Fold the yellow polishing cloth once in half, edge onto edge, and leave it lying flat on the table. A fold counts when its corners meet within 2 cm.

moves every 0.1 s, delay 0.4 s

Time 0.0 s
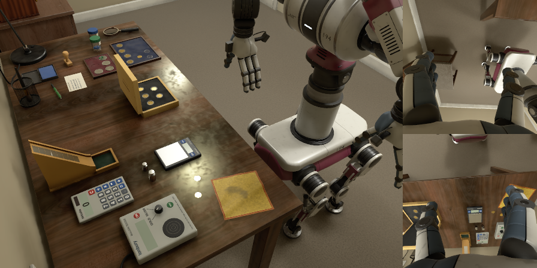C544 R530655485500600500549500413126t500425645i523574647m500574647r477574647e535552551 L613658394500600500451500587126t500576645i523426647m500426647r477426647e588553453

hold
Le507495499
Le519487497
Le527482495
L500500500t500497500i500503500m500503500r500503500e528483495
L490502502500495500500t500489500i500511500m500511500r500511500e511493500
L476505505500489500500t500488500i500512500m500512500r500512500e489505508
L461508507500485500500t500490500i500511500m500511500r500511500e473513515
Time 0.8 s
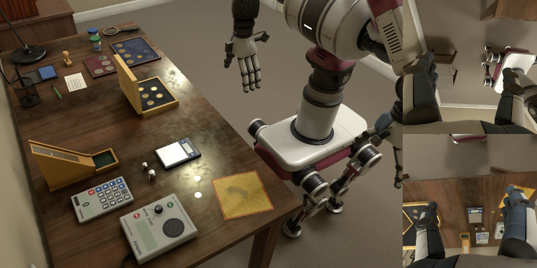C544 R530655485500600500549500413126t500425645i523574647m500574647r477574647e534552551 L613658394500600500451500587126t500576645i523426647m500426647r477426647e591551452

L453510510500483500500t500492500i500511500m500511500r500511500e471516518
L450511510500481500500t500493500i500511500m500511500r500511500e471518520
L449513510500481500500i500511500m500511500r500511500e474518518
L448515510500481500500t500494500i500511500m500511500r500511500e483513511
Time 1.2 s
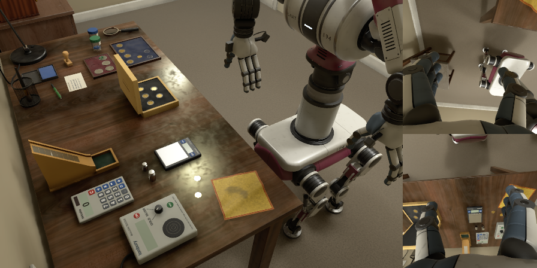C544 R530655485500600500549500413126t500425645i523574647m500574647r477574647e534552551 L607660395500600500443500582110t500565645i523437647m500437647r477437647e596548452

L449515511500481501500t500493499i500511500m500511500r500511500e491508504
L451516510500481501500t500491499i500511500m500511500r500511500e494506499
L451518510500481500500t500490500i500512500m500512500r500512500e493508495
L451521509500481500500t500490500i500512500m500512500r500512500e491511492
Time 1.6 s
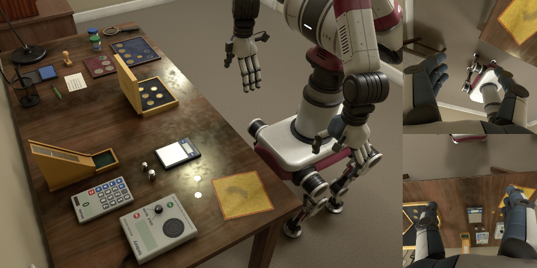C544 R530655485500600500549500413126t500425645i523574647m500574647r477574647e535552551 L586665400502600500423501564091t500558646i523450647m500450647r477450647e583556461

L452522509499481501500t500490500i500511500m500511500r500511500e489514492
L454524509499481501500t500490500i500505500m500505500r500505500e488516491
L455527509500481501500t500489500i500504500m500504500r500504500e487519489
L457531508500481501500t500488500e486523486
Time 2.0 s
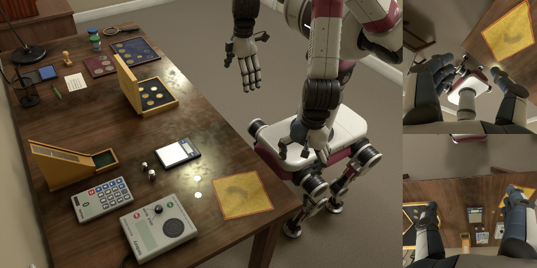C544 R530655485500600500549500413126t500425645i523574647m500574647r477574647e535552551 L565672404502600500408502540069t500549645i523463647m500463647r477463647e579560461

L460534508500481500500t500498499e485527484
L465534507500481500500t500489497i500507498m500507498r500507498e487527485
L471535505500481501500t500495500i500500499m500500499r500500499e487529487
L479531504499483501500t500490498i500504499m500504499r500504499e489525493
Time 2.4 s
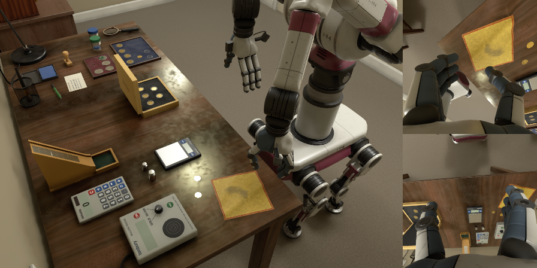C544 R530655485500600500549500413126t500425645i523574647m500574647r477574647e535552551 L545683408502600500401502514050t500538645i523471647m500471647r477471647e573567458

L486523503499486501500t500499501i500497501m500497501r500497501e491520498
L493513502500492501500e494513501
L498505500500497500500e498505500
hold
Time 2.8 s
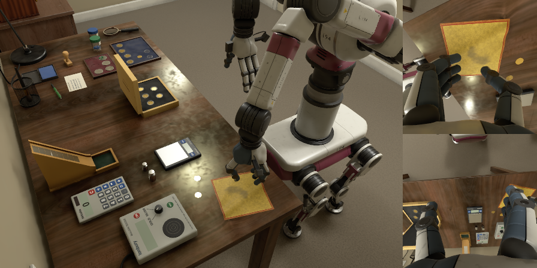C544 R530655485500600500549500413126t500425645i523574647m500574647r477574647e534552551 L531698411502600501401502486038t500530644i523474646m500474646r477474646e567580452

hold
L500500500
L501502499
L502504498
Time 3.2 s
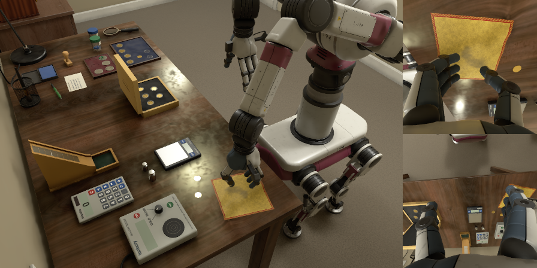C544 R530655485500600500549500413126t500425645i523574647m500574647r477574647e535552551 L529702412502600501403502476039t500529645i523473647m500473647r477473647e564586452

L502505498
L502505498500500501500
L502505498
L502505498
L502505498
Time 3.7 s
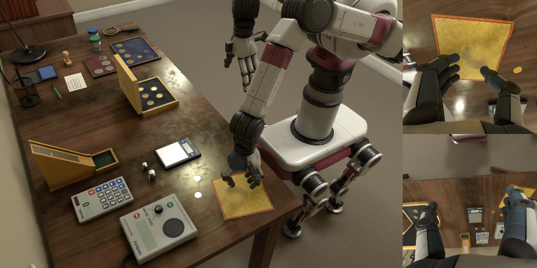C544 R530655485500600500549500413126t500425645i523574647m500574647r477574647e535552551 L529703411502600500403502476039t500529645i523472647m500472647r477472647e564586451

L502505499
L502505499
L501506499
L500506500
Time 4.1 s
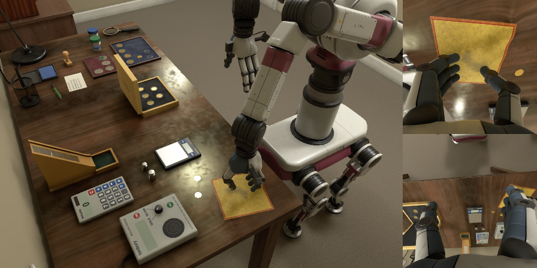C544 R530655485500600500549500413126t500425645i523574647m500574647r477574647e535552551 L530705410501600500403501476039t500529645i523472647m500472647r477472647e564587449

L500506500
L500506500
L500505500
L499505500
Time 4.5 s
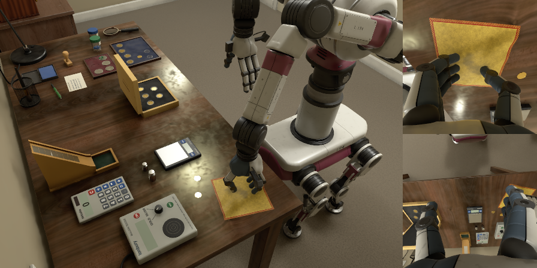C544 R530655485500600500549500413126t500425645i523574647m500574647r477574647e535552551 L531708410501600501403501476039t500529645i523472647m500472647r477472647e564589448

L500506500
L500506500
L500506500
L500505500
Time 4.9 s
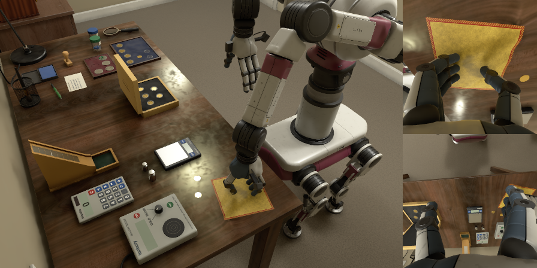C544 R530655485500600500549500413126t500425645i523574647m500574647r477574647e535552551 L531710410501600500403501476039t500529645i523472647m500472647r477472647e563590448

L500500500
L500500500
Lt500501500
hold
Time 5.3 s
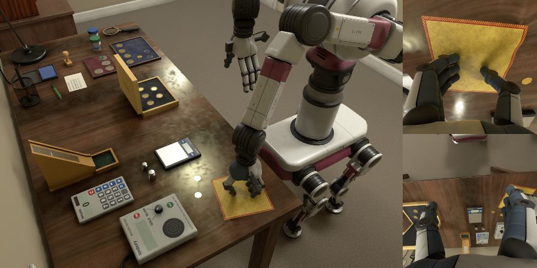C544 R530655485500600500549500413126t500425645i523574647m500574647r477574647e535552551 L531712410501600500403501476039t500529645i523472647m500472647r477472647e563592447

hold
hold
hold
L500501500500501500500
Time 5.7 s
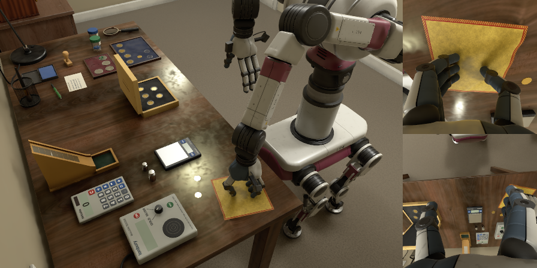C544 R530655485500600500549500413126t500425645i523574647m500574647r477574647e535552551 L531712410501600500403501476039t500529645i523472647m500472647r477472647e563592447

L500502500500501499500t500497500i500504500m500504500r500504500
Li500502499m500502499r500502499
Lt500492498i500504499m500504499r500504499
Lt500487497i500506499m500506499r500506499
hold
L501502500t500491498i500505499m500505499r500505499
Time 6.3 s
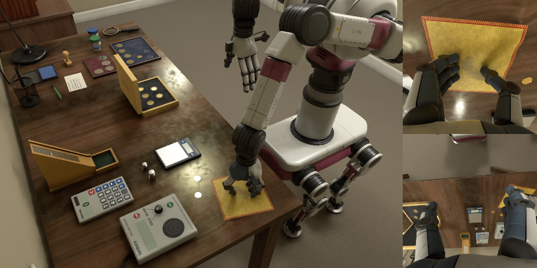C544 R530655485500600500549500413126t500425645i523574647m500574647r477574647e535552551 L531712410501600500403501477039t500529645i523473647m500473647r477473647e563592447

L500502500t500494498i500505499m500505499r500505499
Lt500495499i500505499m500505499r500505499
Li500504500m500504500r500504500
L500502500t500497500i500503500m500503500r500503500
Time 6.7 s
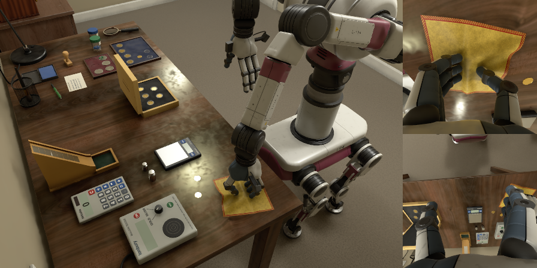C544 R530655485500600500549500413126t500425645i523574647m500574647r477574647e535552551 L531713410502600500403502477024t500520643i523478646m500478646r477478646e563593448

Lt500499501
Lt500502502i500500501m500500501r500501501
L499502500t500503502r500500501
L499503500t500504502r500499501
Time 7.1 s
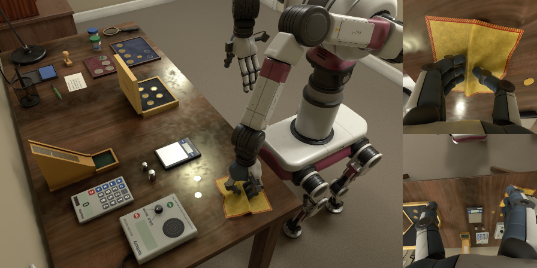C544 R530655485500600500549500413126t500425645i523574647m500574647r477574647e535552551 L531713410502600500403502477012t500514641i523484645m500484645r477484645e562593448

Lt500502501i500500501m500500501r500500501
L500503500t500498500i500502500m500502500r500502500
Lt500494498i500504499m500504499r500504499
L499502500i500504499m500504499r500504499
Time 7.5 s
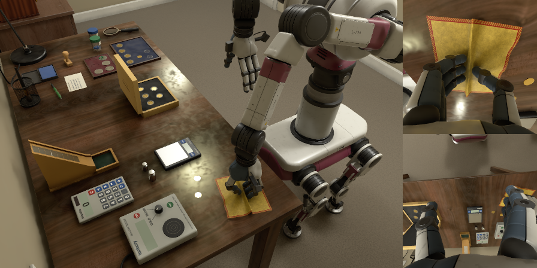C544 R530655485500600500549500413126t500425645i523574647m500574647r477574647e535552551 L531713410502600500403502477011t500513642i523485645m500485645r477485645e562593448

Lt500495498i500504499m500504499r500504499
Lt500496499m500503500r500503500
L500502500i500502500
Li500502500m500502500r500502500
Lt500498500i500502500m500502500
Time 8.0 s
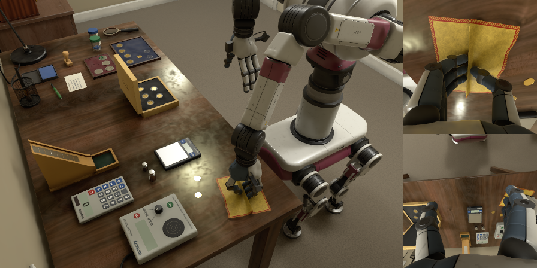C544 R530655485500600500549500413126t500425645i523574647m500574647r477574647e534552551 L531713410502600500403502477004t500509641i523488645m500488645r477488644e562593448

Li500502500r500502500
L500503500t500497499
Li500502500m500503500
Lr500501500
Lt500497499
hold
Lm500504500
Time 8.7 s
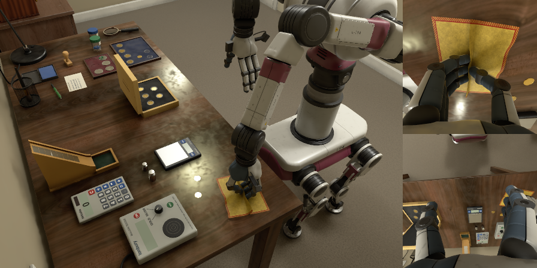C544 R530655485500600500549500413126t500425645i523574647m500574647r477574647e535552551 L531713410502600500403502477000t500507641i523492644m500490644r477492644e562593448

Lt500496499r500501500
hold
Li500501500
hold
L499500500500500501500t500498500i500500501m500503500r500500501
L499495500500500502500t500499500i500499501r500499501
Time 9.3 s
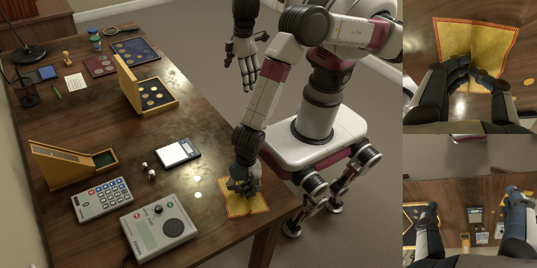C544 R530655485500600500549500413126t500425645i523574647m500574647r477574647e535552551 L531713410502600500403502477000t500507641i523493644m500490645r477493644e562593448

L499486499499500505500
L499477499498500509500t500499500
L496472499497500513500
L492472498496500515500t500499500
L486475496496500516500
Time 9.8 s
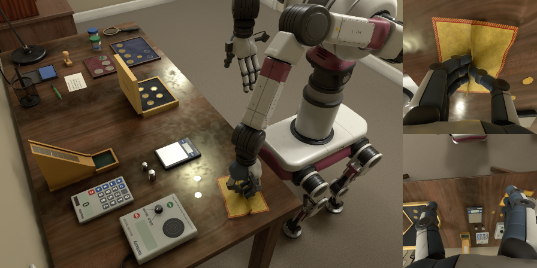C544 R530655485500600500549500413126t500425645i523574647m500574647r477574647e535552551 L531712410501600500403501477000t500507642i523493645m500490646r477493645e563592447

L481479495496500518500
L478486495496500518500
L477492494496500518500
L478499495496500518500
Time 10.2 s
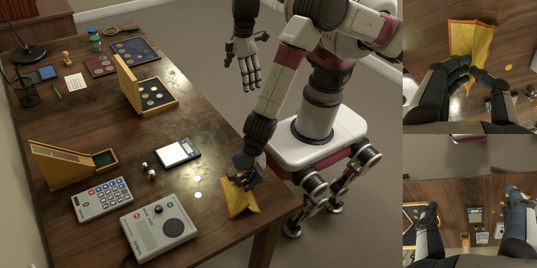C544 R530655485500600500549500413126t500425645i523574647m500574647r477574647e535552551 L528701409484599496404483478000t500508643i523493645m500490646r477493645e570579444

L480504495496500518500
L485506495497500516500
L490506496497500513500
L495505498498500509500
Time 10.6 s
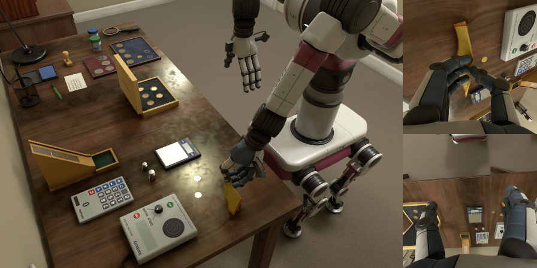C544 R530655485500600500549500413126t500425645i523574647m500574647r477574647e535552551 L519695407459591490411458479000t500508643i523493645m500491646r477493645e581574428

hold
L500501500
L500501501500500501500
hold
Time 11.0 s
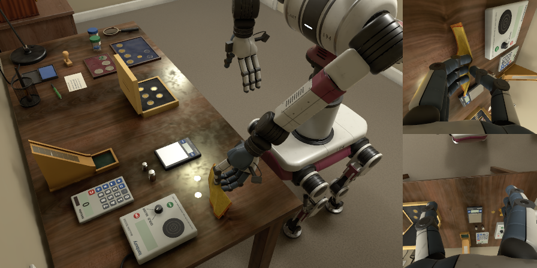C544 R530655485500600500549500413126t500425645i523574647m500574647r477574647e535552551 L512696406440579486423439482000t500508643i523493645m500491646r477493645e594586408

hold
L500500500
hold
hold
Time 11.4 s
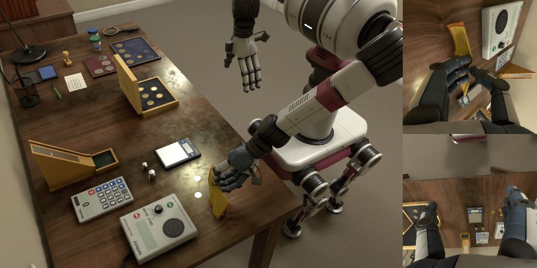C544 R530655485500600500549500413126t500425645i523574647m500574647r477574647e535552551 L511696405437576485426436482000t500508643i523493645m500491646r477493645e596590404

hold
L508504502499500502500
L517508504498500504500
L525510506498500506500e528521478
L529510507499500507500e533525477
L532509509499500508500e537526478
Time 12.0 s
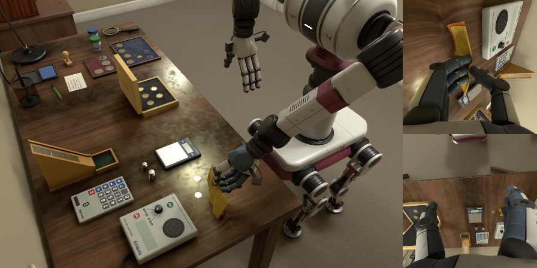C544 R530655485500600500549500413126t500425645i523574647m500574647r477574647e535552551 L511697405437576485426435482000t500508643i523493645m500491646r477493645e597590404

L533509508498500507500
L532508508498500506500
L530510508499500505500
L525513506500500504500
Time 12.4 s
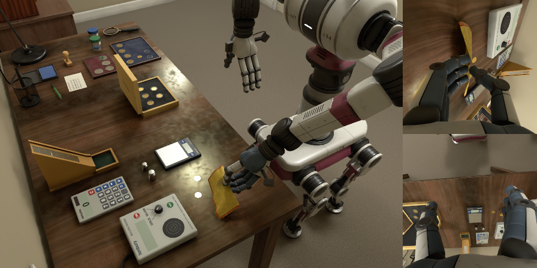C544 R530655485500600500549500413126t500425645i523574647m500574647r477574647e535552551 L521700408432571484431430484000t500508643i523493645m500491646r477493645e607598395

L521514505500500503500
L515512503
L510508503
L505504501
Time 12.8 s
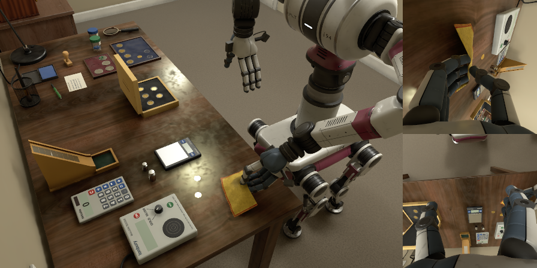C544 R530655485500600500549500413126t500425645i523574647m500574647r477574647e535552551 L534704411425564482438423485000t500508643i523493645m500491646r477493645e621608389

hold
L500501500
hold
hold
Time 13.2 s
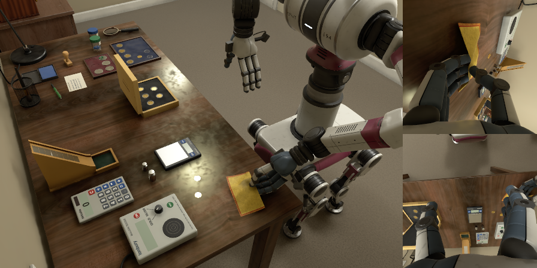C544 R530655485500600500549500413126t500425645i523574647m500574647r477574647e535552551 L541708412424562482440421485000t500508643i523493645m500491646r477493645e626614387

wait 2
Lt500500501i500499501m500502500r500499501
L499501500500501500500t500504501i500496501m500499500r500496501
L497500499501501494500t500510501i500491501m500493500r500491501
L496498499503500487500t500507502i500494501m500495501r500494501
L494497499504500483500t500511502i500490501m500491501r500490501
L495498499504500482500t500506500i500496500m500496500r500495500
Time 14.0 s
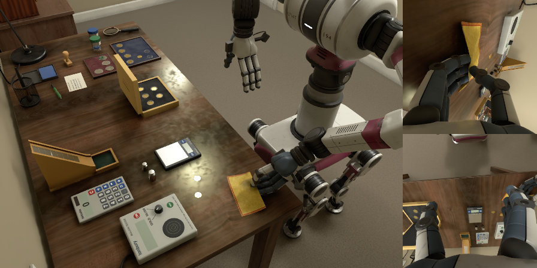C544 R530655485500600500549500413126t500425645i523574647m500574647r477574647e535552551 L541709412424562482440422485000t500508643i523493645m500491646r477493645e626614387

L494500498504500481500t500509500i500492500m500492500r500492500
L494500499505500481500t500503500i500497500m500497500r500498500
L495500499505500481500t500507500i500493500m500493500r500494500
L498500499504499481500t500504500i500496500m500496500r500496500
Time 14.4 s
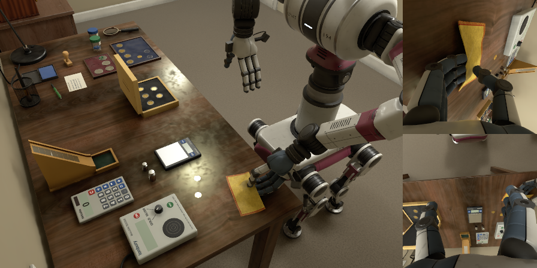C544 R530655485500600500549500413126t500425645i523574647m500574647r477574647e535552551 L540709412434573485429432484013t500516645i523485647m500485647r477485646e619605390

L501501500504499480500t500507500i500494500m500494500r500493500
L503501501504500481500t500504500i500497500m500497500r500496500
L505500502504500482500t500506500i500494500m500494500r500494500
L508498503504500484500t500504500i500497500m500496500r500497500
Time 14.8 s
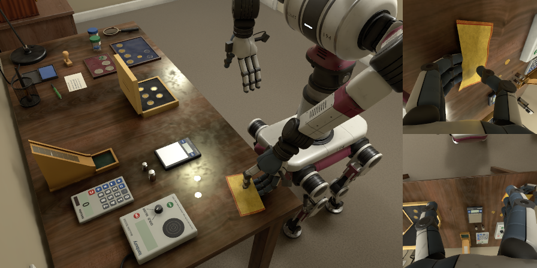C544 R530655485500600500549500413126t500425645i523574647m500574647r477574647e535552551 L538709412456589490413455480026t500522645i523479647m500479647r477479647e600588403

L510492503503500486500t500504500i500496500m500496500r500496500
L511485503502500489500
L509474503502500492500e498488525
Re500500501 L506464502501500494500e507478517
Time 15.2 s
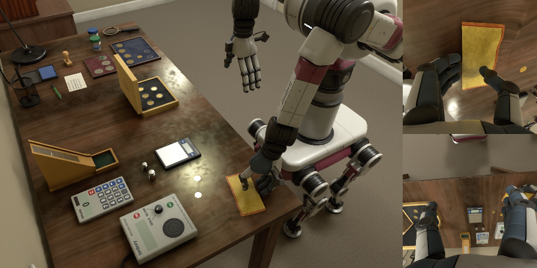C544 R530655485500600500549500413126t500425645i523574647m500574647r477574647e535552551 L540710412481598496404480478037t500528645i523473647m500473647r477473647e575579434

L503458501e514472512
L501457500500500498500e517471510
L501464500
L501476500
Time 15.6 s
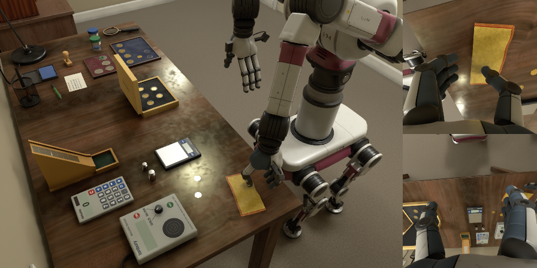C544 R530655485500600500549500413126t500425645i523574647m500574647r477574647e535552551 L544703413496600499403496477045t500532645i523470647m500470647r477469647e568578451

L499488500
L499496500
hold
hold
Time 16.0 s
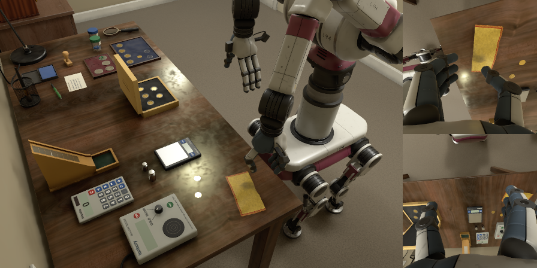C544 R530655485500600500549500413126t500425645i523574647m500574647r477574647e535552551 L545686414500600499403500477045t500532645i523469647m500469647r477469647e574566456

L500500500
hold
hold
hold
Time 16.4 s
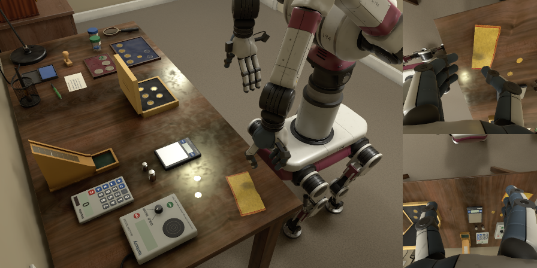C544 R530655485500600500549500413126t500425645i523574647m500574647r477574647e535552551 L545683413500600499403500477045t500532645i523469647m500469647r477469647e575565457

hold
hold
hold
hold
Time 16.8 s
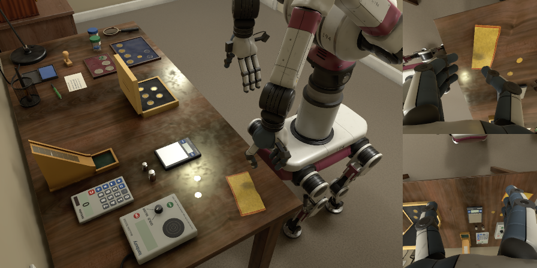C544 R530655485500600500549500413126t500425645i523574647m500574647r477574647e535552551 L545683413500600499403500477045t500532645i523469647m500469647r477469647e575565457

hold
hold
hold
hold
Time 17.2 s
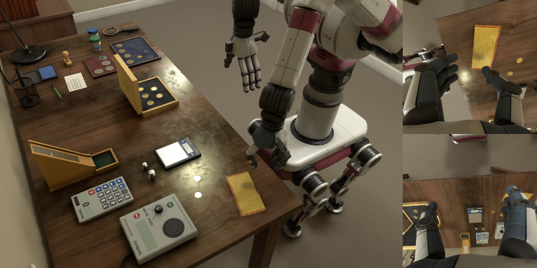C544 R530655485500600500549500413126t500425645i523574647m500574647r477574647e535552551 L545683413500600499403500477045t500532645i523469647m500469647r477469647e575565457

done
